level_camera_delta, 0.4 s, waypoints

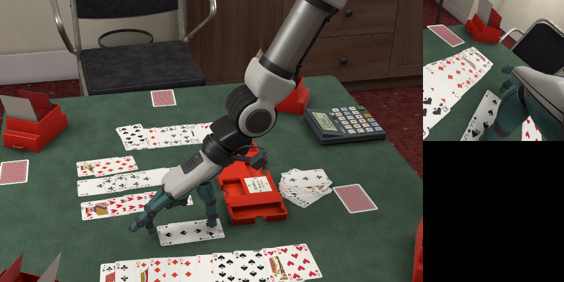R -49 714 935, -3 100 -1, -96 -4 -28, 96, tips 11 -2 125, 26 142 99, 4 105 126, -10 40 66. Camera 735, 0 50 87, 100 0 0

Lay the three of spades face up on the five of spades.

R502480501500500500499t500498499i500500500m500501500r500500500
